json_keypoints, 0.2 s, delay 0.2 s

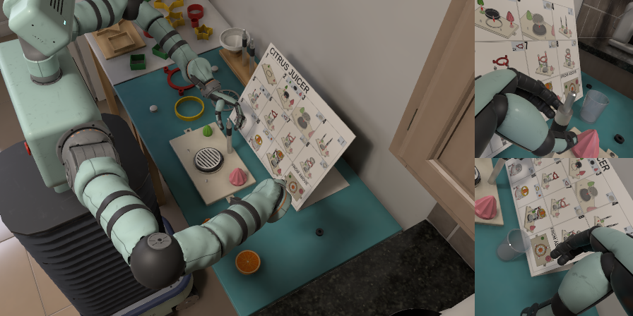R 392 -397 992, 0 1 -100, 76 65 0, 65, tips 12 0 104, 17 78 106, 4 78 105. L 436 -80 938, -41 -77 -48, -88 47 0, 28, tips 13 -19 104, 18 -60 106, 3 -60 105. Base. Camera 33 -878 1999, 28 52 -81, 88 -48 -1
{"right": {"points": [392.8, -398.0, 1112.0, 359.9, -424.9, 991.9, 424.9, -369.5, 992.0], "thumb": [12.5, 0.1, 104.2], "index": [17.3, 78.0, 105.5], "middle": [3.7, 78.2, 105.1]}, "left": {"points": [485.9, 12.5, 995.7, 415.1, -68.7, 937.6, 457.5, -91.5, 937.7], "thumb": [12.8, -18.8, 104.5], "index": [17.7, -59.5, 105.5], "middle": [3.1, -59.7, 105.2]}, "base": [0.0, 0.0, 0.000]}

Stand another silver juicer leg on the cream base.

{"right": {"points": [392.9, -397.9, 1112.0, 360.2, -424.9, 991.9, 425.0, -369.6, 992.0], "thumb": [12.6, -0.2, 104.1], "middle": [3.9, 78.9, 105.8]}, "left": {"points": [469.0, -2.7, 1032.2, 413.8, -72.4, 948.0, 458.6, -90.9, 947.9], "thumb": [12.7, -19.0, 104.5], "index": [18.1, -60.0, 106.0], "middle": [3.1, -59.8, 105.2]}}
